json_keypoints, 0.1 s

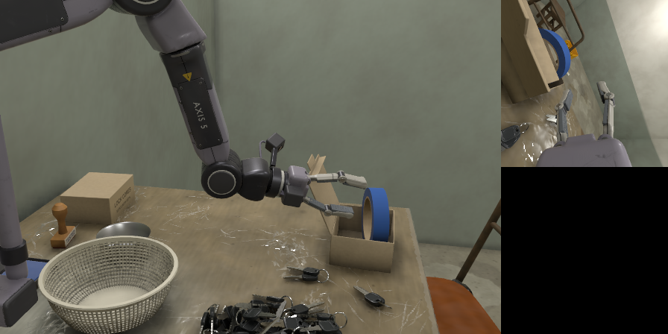R 362 -521 137, 28 -93 -23, -14 -28 95, 44. Camera -337 -509 437, 92 19 -35, 20 -98 0
{"arm": {"points": [328.1, -409.1, 165.5, 366.6, -511.6, 107.0, 357.7, -529.6, 167.7]}}

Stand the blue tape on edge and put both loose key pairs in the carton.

{"arm": {"points": [334.2, -407.8, 171.2, 362.0, -513.1, 111.7, 346.7, -531.3, 171.1]}}
